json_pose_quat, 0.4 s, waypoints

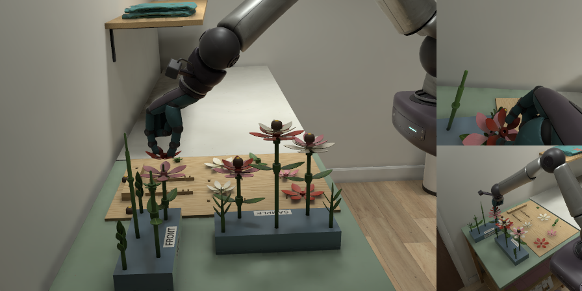R 685 141 198, 9 14 -99, 83 -55 0, 13, tips 15 27 125, 15 67 126, 6 44 68, -10 41 62, -21 40 55. Base. Camera 572 1075 532, 0 -94 -33, -100 1 -4
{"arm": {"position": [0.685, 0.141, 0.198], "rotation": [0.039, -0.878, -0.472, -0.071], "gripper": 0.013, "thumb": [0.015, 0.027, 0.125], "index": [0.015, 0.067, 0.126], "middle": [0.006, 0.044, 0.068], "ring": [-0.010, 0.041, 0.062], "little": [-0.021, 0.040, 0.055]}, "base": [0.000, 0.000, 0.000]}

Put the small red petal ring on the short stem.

{"arm": {"position": [0.687, 0.148, 0.191], "rotation": [0.042, -0.879, -0.469, -0.069], "gripper": 0.000, "thumb": [0.016, 0.032, 0.124], "index": [0.016, 0.062, 0.124], "middle": [0.006, 0.044, 0.069]}}
